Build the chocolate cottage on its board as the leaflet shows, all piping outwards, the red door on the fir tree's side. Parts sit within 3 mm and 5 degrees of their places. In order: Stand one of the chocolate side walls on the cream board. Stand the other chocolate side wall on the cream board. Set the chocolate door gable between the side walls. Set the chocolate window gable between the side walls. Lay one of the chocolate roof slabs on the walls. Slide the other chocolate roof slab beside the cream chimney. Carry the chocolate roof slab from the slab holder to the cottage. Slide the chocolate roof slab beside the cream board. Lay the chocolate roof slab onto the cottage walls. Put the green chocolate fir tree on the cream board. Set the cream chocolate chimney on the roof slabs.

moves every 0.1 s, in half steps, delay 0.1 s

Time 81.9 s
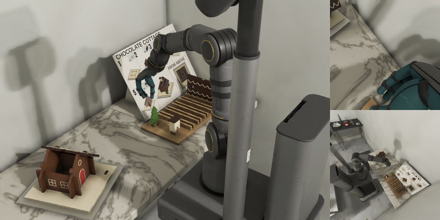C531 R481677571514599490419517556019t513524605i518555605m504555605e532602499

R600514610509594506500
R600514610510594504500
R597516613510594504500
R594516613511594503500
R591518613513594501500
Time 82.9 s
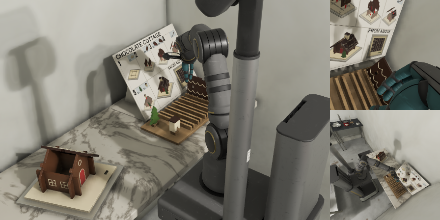C531 R519684614497600495530505595019t513523605i518555605m504555605e528608516

R584532623508562494500e482590608
R574536610507544496500
R552536581
R532534553
R515524528501504499500
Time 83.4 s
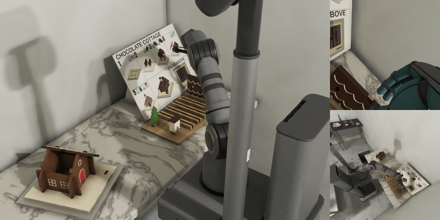C531 R533690635499600500561500579019t513523605i518555605m504555605e525624536

hold
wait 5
R499500499
hold
R499498499
hold
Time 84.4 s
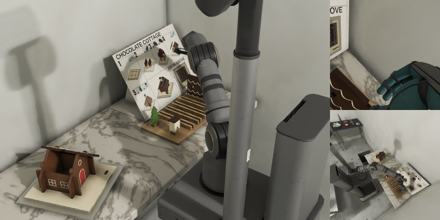C531 R535693638500600501562500578019t513523605i518555605m504555605e525628539

hold
R499510499
R500522497
R500540497
R500550497
R499548499
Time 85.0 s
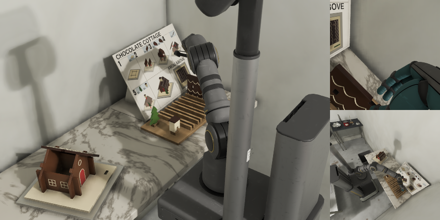C531 R535696638500600501562500578019t513523605i518555605m504555605e525628539

R499538499
R500522500
hold
hold
hold
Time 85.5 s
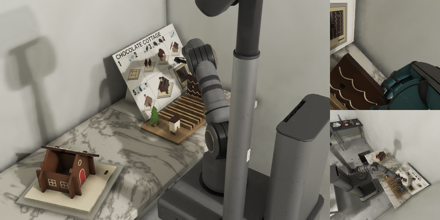C531 R535702637500600501562500578019t513523605i518555605m504555605e524631540

hold
Rt501508500i500493500m500493500
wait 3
Rt500503499
Rt499505499i500498500m500498500
Rt499506498i500497500m500497500
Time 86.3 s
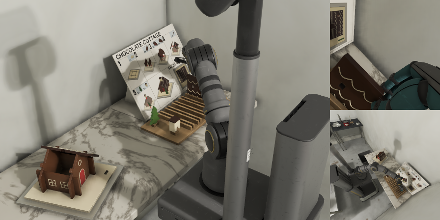C531 R535702637500600501562500578006t513530605i518549606m503549605e524631540

Rt499507498i500496499m500496499
Rt499507497i500495498m500496498
Rt499508497i500496498m500496497
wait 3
R500488500
R500476500
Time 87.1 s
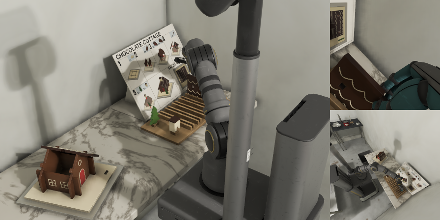C531 R535702637500600501562500578004t512531604i518548605m503548605e524631540

R499458499
R496446496
R484442482
R468444461
R446454432
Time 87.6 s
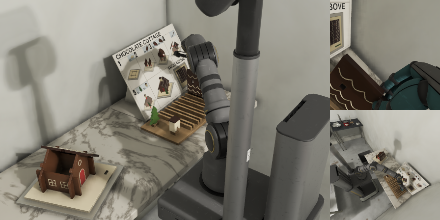C531 R534695637500600501562500578004t512531604i518548605m503548605e524628539

R429464407
R415474390
R407484380
R406494376
R409504379
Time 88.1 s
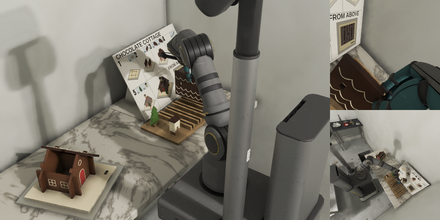C531 R519688618500600501562499578004t512531604i518548605m503548605e519615524

R417514390497500500500
R430522408
R452528437
R472528462
R488522483
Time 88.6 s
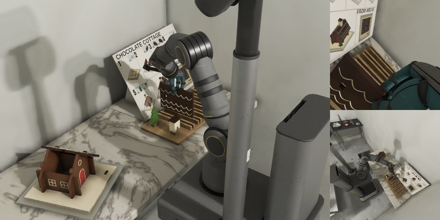C531 R505692599500600501562500578004t512531604i518548605m503548605e516609512

hold
R499504499
hold
hold
R499502501501500501500
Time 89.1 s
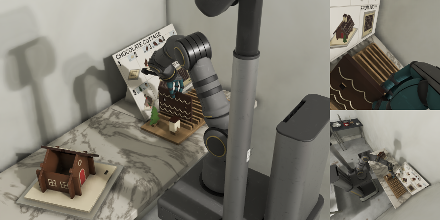C531 R504694598500600500562500578004t512531604i518548605m503548605e515609511

R500508503e504500504
R500512503503500503500
R501514501
R500516500
R500518500
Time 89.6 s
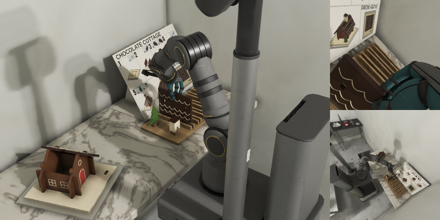C531 R504696598499600502562500578004t512531604i518548605m503548605e515610512

R500522500
R500526500
R500526500
R500524500
hold
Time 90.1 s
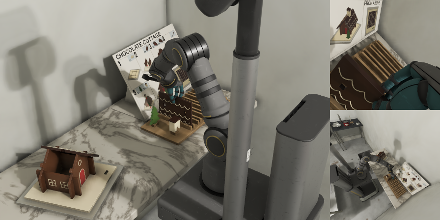C531 R504701598498600502562500578004t512531604i518548605m503548605e514611513

hold
hold
hold
R500500503t499501500i499500500m500500501
Rt499500500i499500500m500500501
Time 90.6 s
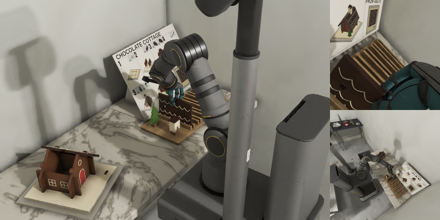C531 R504702598498600502562500578004t512531604i518548605m503548605e513612514

Rt500499500i500501500m500500499
R500498500m500501499
R500488500t500499500i501502500m500502500
R500472500t500498500i500503500m500503500
R500448500t500495500i500505500m500505500
R500430500500498500500
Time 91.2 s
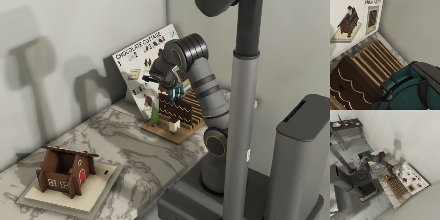C531 R504701598498600502562500578009t512529605i518551605m503551605e513611514

R500430500500494500500
R500442500500486500500t501498500
R500462500500466500500
R501478501500446500500
R501488501500428500500
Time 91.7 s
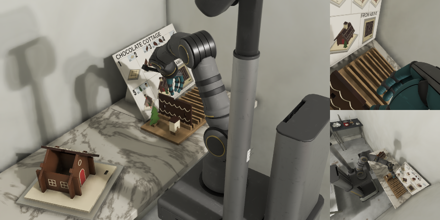C531 R504689598498600502557500582018t513524605i518554605m503555605e519607509

R500494500500418500500
R500494500500418500500
R500496500500424500500
R501494501500432500500
R500496503501438499500
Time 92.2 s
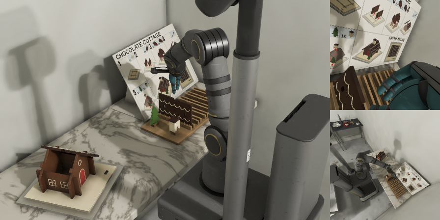C531 R504688598498600500509500600018t513524605i518555605m503555605e527604506

R500498503501442499500
R500500503500444500500
R501502501500444500500
R501502501500442500500
R499502501500436500500
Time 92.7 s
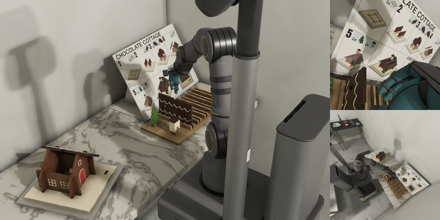C531 R504688598498600499470500595018t513524605i518555605m503555605e533604508

R499502501500428500500
R497502503501418501500
R499504501501412501500
R499504501501408501500
R499504501501406501500
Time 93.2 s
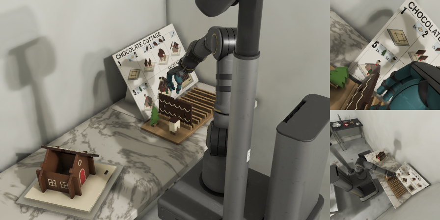C531 R504688598499600499433501575018t513524605i518555605m503555605e541606514

R499504501500406500500
R501506501500406500500
R501506501500406500500
R501506501500406500500
R500506500500406500500
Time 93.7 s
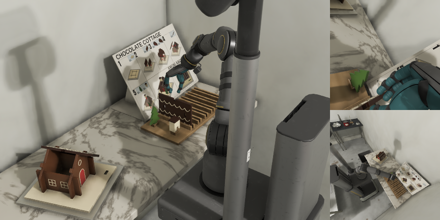C531 R504689598500600499401500515018t513524605i518555605m503555605e547615527

R500506500500406500500
R500506500500406500500
R500506500500408500500
R500506500500412500500
R499508499500422500500
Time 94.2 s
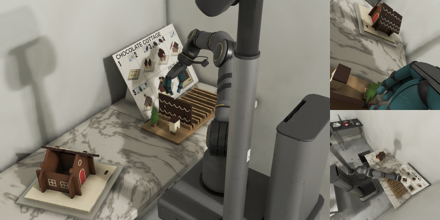C531 R504690598500600500412500452018t513524605i518555605m503555605e545628540

R499510499500440500500
R499512499500462500500
R500510500
R500506500500492500500
hold
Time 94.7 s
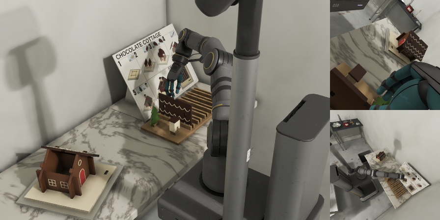C531 R504692598500600500437500422018t513524605i518555605m503555605e539637546

hold
hold
R499510499
R500522497
R500540497
R500552497
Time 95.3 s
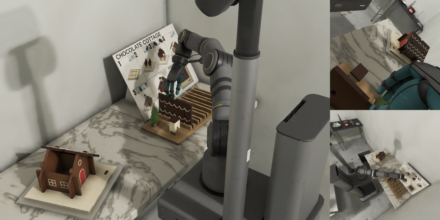C531 R504694598500600500438500422018t513524605i518555605m503555605e539638546

R500550500
R500540500
R500522500
hold
hold
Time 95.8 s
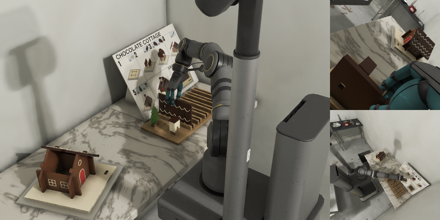C531 R504702598500600500438500422018t513524605i518555605m503555605e539640547

hold
Rt500507500i500494500m500494500
Rt500508500i500493500m500493500
hold
hold
Rt500503500
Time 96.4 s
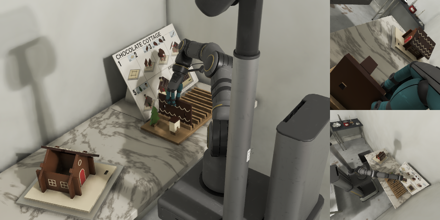C531 R504702598500600500438500422006t513530605i518549606m503549605e540640547

Rt500505498i499498499m501498499
Rt500506498
Rt500507497i499497498m501497499
Rt500507497i500496498m501496499
Rt500508497
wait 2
R500486500
R500470500
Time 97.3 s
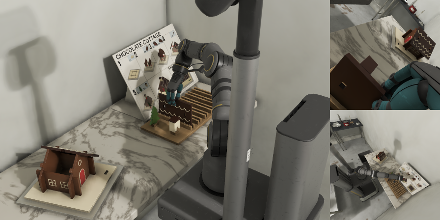C531 R504703598500600500438500422004t513531604i518548605m505548606e540640547

R500444500
R497422497
R486396486
R470380468
R444380440496496501500
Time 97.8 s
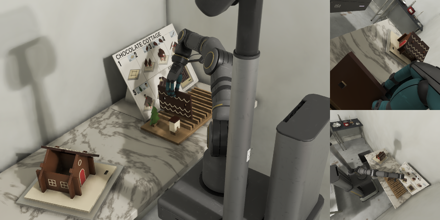C531 R503690597500600500438500422004t513531604i518548605m505548606e539637546

R422390417492492506500
R402410397485484510500
R392428387478480515500
R386444382473476516500e478478479
R383454379471474516500
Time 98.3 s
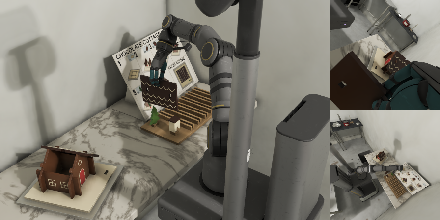C531 R486671580495600492444491417004t513531604i518548605m505548606e536625538

R382464378471474516500
R380470376468474516500
R379478375468474513500
R379484375468474513500
R379492375469476512500
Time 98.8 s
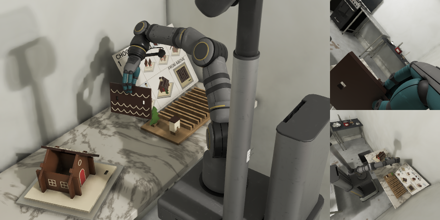C531 R463664556488595471461469413004t513531604i518548605m505548606e530624536

R379496375472478512500
R379502375479484507500
R377506373486490506500
R379514372
R380522371
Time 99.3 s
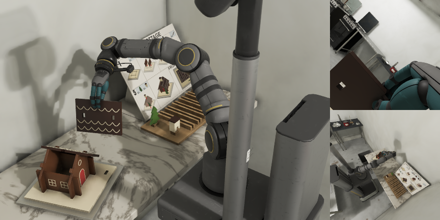C531 R438664531488589456475454415004t513532604i518548605m505548606e517628536

R380532373
R383544376
R389562385
R401578396
R425588422
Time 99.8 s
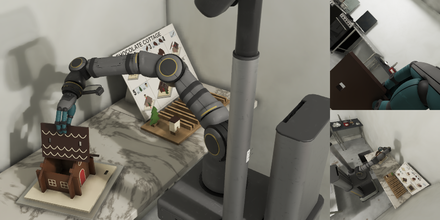C531 R415672507488588455475453415004t513532604i518548605m505548606e501634531

R451590450
R476578476
R490560493
R499536499
R501518501500500500500
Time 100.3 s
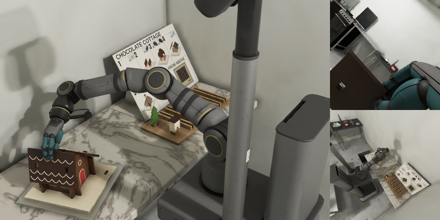C531 R407687498487588455475453415004t513532604i518548605m505548606e492643528

hold
hold
hold
hold
hold
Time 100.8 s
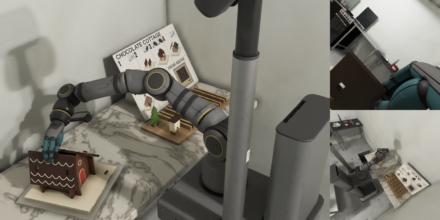C531 R407689498488588455475453415004t513532604i518548605m505548606e492644528

hold
R503496503
hold
hold
hold
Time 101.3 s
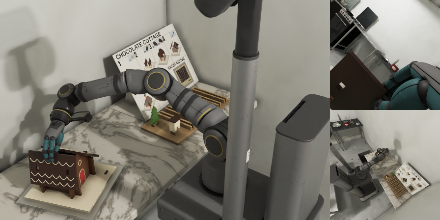C531 R407689498488588455475453415004t513532604i518548605m505548606e492644528

hold
R503502506501502504500
R506504511503504508500
R507506515
R507504518502504507500
R506506517
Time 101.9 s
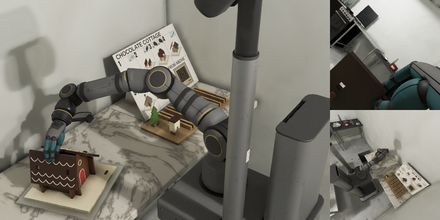C531 R407690499485588456475453415004t513532604i518548605m505548606e493643529

R506504517
R504504513
hold
hold
hold
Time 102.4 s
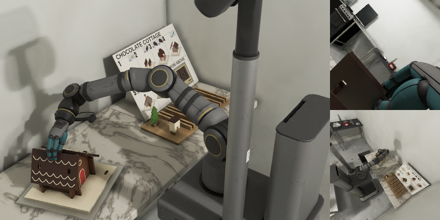C531 R408691502482588456475453415004t513531604i518548605m505548606e495643531

hold
R503498503500500503500
R504498504501502504500
R504500507
R506502511499502504500
R506504514
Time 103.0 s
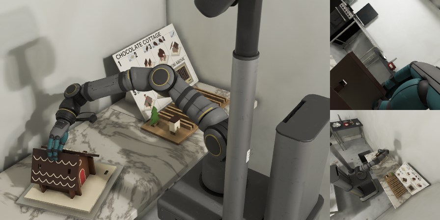C531 R409691503481588457475453415004t513531604i518548605m505548606e495642531

R506506517496500501500
R505508515496500501500
R505508515496500501500
hold
Rt499501500i500500501m498500499
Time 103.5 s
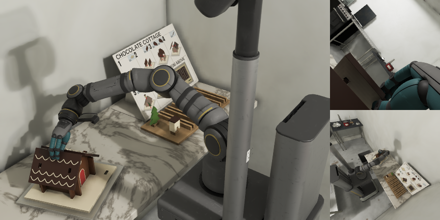C531 R409693505479587455476451417005t513531604i518548605m505548606e496644533

Rt499502500i500498500
Rt499504500i500496500m498499499
Rt499506499m498498499
Rt500508499
R500494497t501510497m501497499
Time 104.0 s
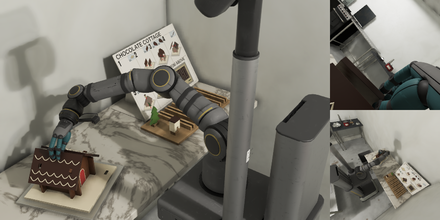C531 R409693506479587454476450417006t511530605i518547606m502549605e496645533

R498486490
R497478483
R497472480
R497476483
hold
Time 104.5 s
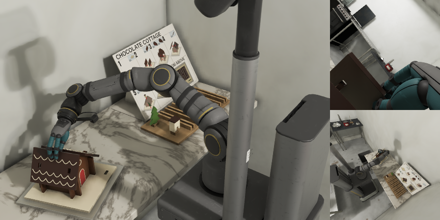C531 R409690503479587455476450417004t512532605i518549606m503549605e496643532

R500492494
hold
R500496500
Rt499500500i500499499m501498500
Rt499499499i500501499m502497499
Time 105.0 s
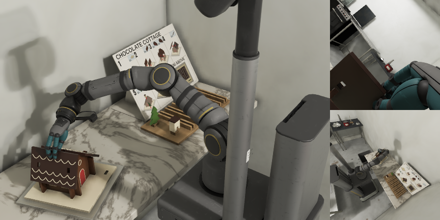C531 R408689502479587455476450417004t512532605i518549606m503549606e496642532

Ri500501499m502496498
R500496494503502500500t499502498i499499499m501495498
R498496487506504500500t500504498i500499500m500496498
R500500492t500503499m499500500
R503502500504502499500t500500501i500499500m499503501
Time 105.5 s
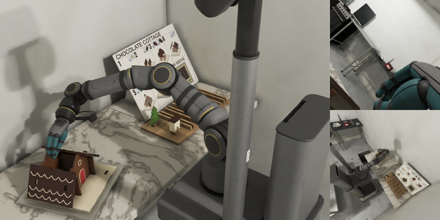C531 R408688501479587456475452416001t511533603i518549605m504544604e496641531

R504504510
R505504515
R504504513
hold
hold
